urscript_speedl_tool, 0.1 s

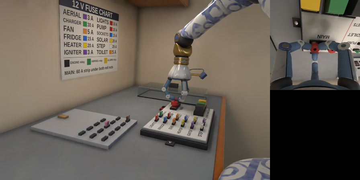R 183 209 793, -3 100 -7, -74 -7 -66, 20, tips 0 -19 132, 16 9 132, -15 8 131. Base. Camera 254, 1 21 98, 100 -5 0

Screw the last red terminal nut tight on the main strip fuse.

speedl(in_tool([0.000, 0.000, 0.000, 0.01, 0.01, 2.05]), a=5)
rq_move(246)
set_thumb([0.000, 0.010, -0.009])
set_index([-0.010, -0.005, -0.015])
set_middle([0.010, -0.010, -0.010])
set_base([0.000, 0.000, 0.00])
